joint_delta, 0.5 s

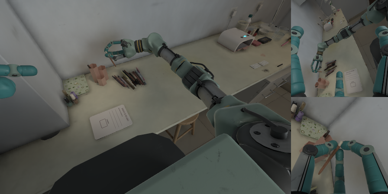R joints 58 31 -41 60 134 -63 23, 710 -141 191, 45 87 -21, 88 -38 28, 8, tips 0 -13 147, 10 6 146, -10 6 146. L joints 74 25 -7 134 -101 100 -100, 301 43 493, 1 -96 -27, -100 -1 -2, 142, tips 0 82 147, 71 -41 147, -71 -41 147. Torso joints 303. Head -28 51. Camera 94 -36 572, 55 -29 -78, -46 -89 0

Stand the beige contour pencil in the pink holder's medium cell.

R477484469581372788663492t500505498i500496499m500497499
